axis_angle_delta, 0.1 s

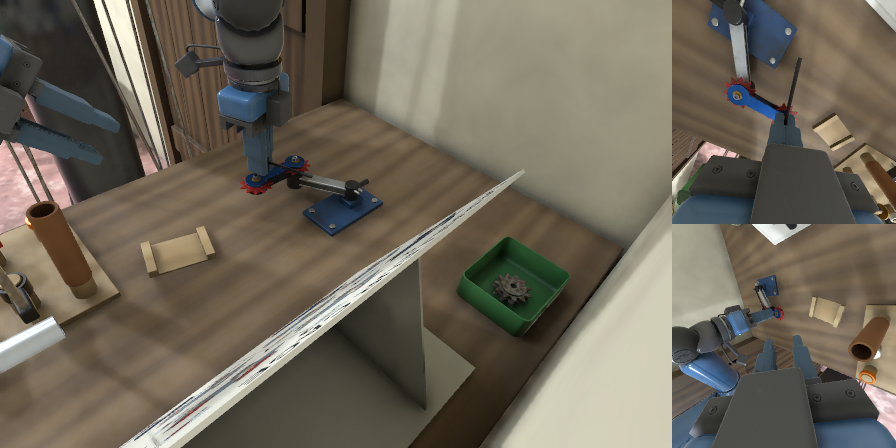R 380 -96 1035, 4 72 -69, 5 -69 -72, 26. L 377 100 917, 0 0 -100, 38 -92 0, 3. Base. Camera 808 -184 1276, -51 53 -68, 68 73 6

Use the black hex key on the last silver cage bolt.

right position: 0.0 0.0 0.0
left position: 0.0 -0.1 -0.2; rotation: 0.00 0.00 -1.00 7.5; gripper: 0.0
base: 0.0 0.0 0.0
